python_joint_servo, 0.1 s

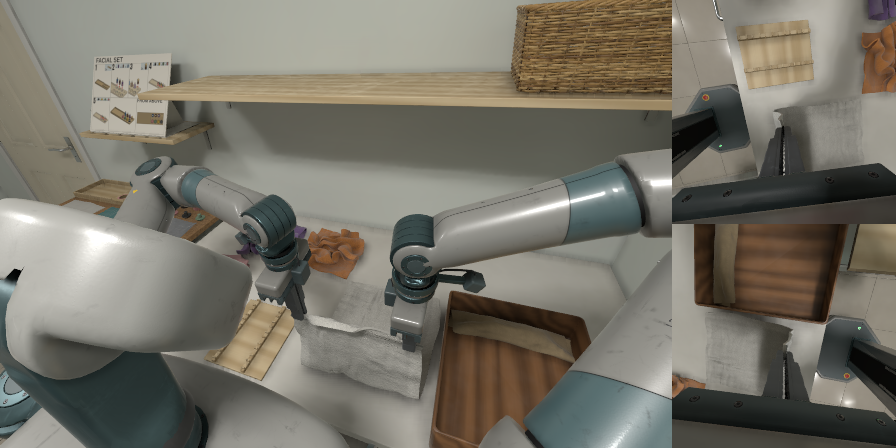R joints 133 35 -117 142 104 -65 8, 400 -153 1003, 13 0 -99, -99 1 -13, 4. L joints 103 29 -83 138 100 -92 19, 404 86 1002, 13 -1 -99, 99 -2 13, 4. Torso joints 643. Base. Camera 2 -189 1533, 77 33 -54, 35 -93 -7
right.servo_j([2.313, 0.617, -2.048, 2.485, 1.812, -1.136, 0.138])
right.gripper.move(0.004)
left.servo_j([1.796, 0.498, -1.455, 2.405, 1.741, -1.610, 0.326])
left.gripper.move(0.004)
torso.move(0.643)
base.move(0.000, 0.000, 0.000)

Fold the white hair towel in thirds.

right.servo_j([2.244, 0.604, -2.067, 2.484, 1.839, -1.121, 0.127])
right.gripper.move(0.002)
left.servo_j([1.738, 0.494, -1.481, 2.406, 1.761, -1.588, 0.328])
left.gripper.move(0.002)
